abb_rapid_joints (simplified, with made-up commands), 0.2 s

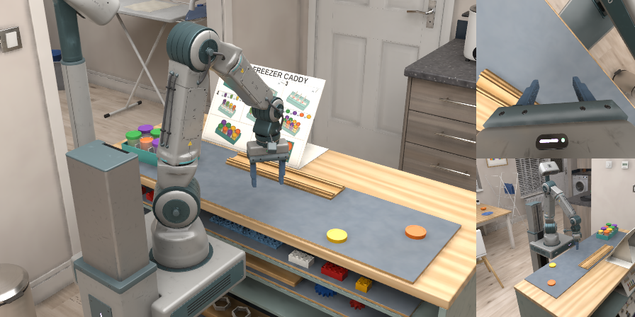R joints 47 5 43 134 -5 43 -50, 385 -37 82, 0 0 -100, -76 65 0, 69. Torso joints 490. Base. Camera -840 -948 910, 69 57 -44, 63 -78 -2
MoveAbsJ [47.4,5.1,42.5,133.5,-5.0,43.1,-50.4], v10, fine, tool0;
g_MoveTo 68.5;
Set_torso [490.1];
Set_base [0.0,0.0,0.0];

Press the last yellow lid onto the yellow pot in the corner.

MoveAbsJ [52.6,6.9,37.7,133.0,-6.6,42.5,-59.3], v300, fine, tool0;
Set_base [0.0,-0.1,0.0];
